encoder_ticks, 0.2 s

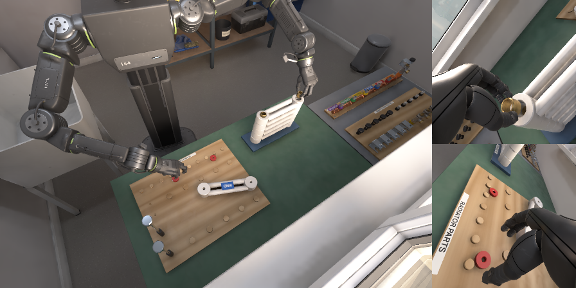R joints 61 31 -90 89 84 -40 -31, 475 -9 852, 0 2 -100, 15 99 2, 65, tips 12 0 105, 20 78 105, 5 78 105, -8 33 56, -17 33 50. L joints 48 109 -74 94 114 -28 -23, 371 609 1008, 0 5 -100, -100 -3 -1, 19, tips 13 -21 104, 20 -53 105, 5 -54 105, -8 -33 49, -17 -33 44. Torso joints 790. Base. Camera 875 8 1642, -50 21 -84, 35 94 2
2743,2398,1024,3056,3005,1589,1699,65,12,0,105,20,78,105,5,78,105,-8,33,56,-17,33,50,2596,3285,1201,3120,3344,1726,1783,19,13,-21,104,20,-53,105,5,-54,105,-8,-33,49,-17,-33,44,790,0,0,2048

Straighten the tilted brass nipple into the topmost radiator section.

2743,2398,1024,3056,3004,1589,1700,66,13,0,105,20,78,105,5,78,105,-8,34,55,-17,33,50,2562,3297,1224,3152,3269,1757,1843,4,13,-35,101,19,-48,104,5,-48,103,-9,-34,48,-17,-35,43,790,0,0,2048
